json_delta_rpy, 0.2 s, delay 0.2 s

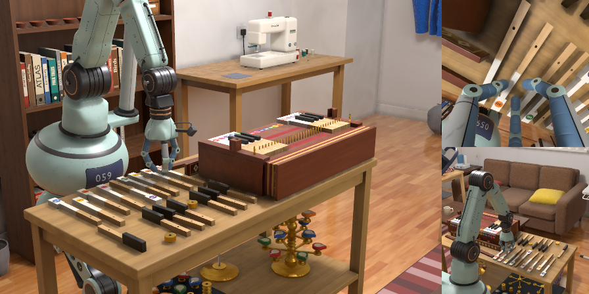R 330 -16 43, -1 0 -100, 0 -100 0, 29, tips 0 -22 146, 19 11 146, -20 11 146. Base. Camera 1543 -1056 602, -66 69 -30, 73 69 -1

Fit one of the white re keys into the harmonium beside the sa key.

{"arm": {"position": {"x": 0.0, "y": 0.5, "z": -2.7}}}
